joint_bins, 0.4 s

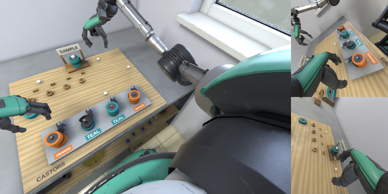R joints 64 21 -26 64 58 -82 -35, 659 -171 156, 1 0 -100, 64 77 1, 60, tips 15 9 125, 24 84 126, 6 84 125, -10 40 66, -21 39 59. L joints 43 57 -40 111 91 -72 -43, 433 161 96, -1 0 -100, -15 99 0, 60, tips 15 -9 125, 24 -83 125, 6 -85 126, -10 -41 61, -22 -40 54. Torso joints 240. Base. Camera 116 -44 498, 41 -37 -84, -57 -82 7

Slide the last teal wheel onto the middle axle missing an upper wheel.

128 128 128 128 128 128 128 160 128 128 128 128 128 128 128 128 128 128 128 128 128 128 128 148 98 125 60 119 124 107 161 128 128 128 128 128 128 128 128 128 128 128 129 129 130 131 128 128 128 128
